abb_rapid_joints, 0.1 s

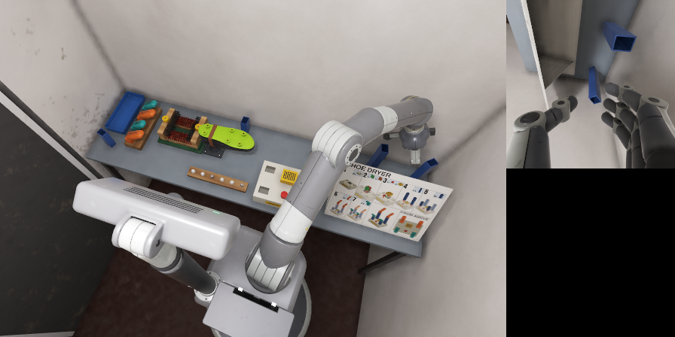R joints 7 45 -26 75 -14 54 -52, 700 -365 308, 13 -39 -91, 97 25 3, 45, tips 0 -35 175, 30 32 178, 0 33 178, -30 32 178. Torso joints 862. Base. Camera -91 -16 1368, 41 18 -90, 38 -92 -1
MoveAbsJ [7.2,44.8,-26.0,75.3,-14.0,53.8,-51.8], vmax, fine, tool0;
g_MoveTo 45.1;
Set_thumb [0.0,-35.4,175.4];
Set_index [30.3,32.5,177.8];
Set_middle [0.0,33.0,177.7];
Set_ring [-30.3,32.5,178.0];
Set_torso [861.9];
Set_base [0.0,0.0,0.0];

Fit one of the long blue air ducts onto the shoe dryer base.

MoveAbsJ [17.6,47.5,-17.7,71.5,-11.3,43.6,-66.6], vmax, fine, tool0;
g_MoveTo 46.4;
Set_thumb [0.0,-35.8,175.4];
Set_index [30.3,33.1,177.8];
Set_middle [0.0,34.0,177.7];
Set_ring [-30.3,33.4,178.1];
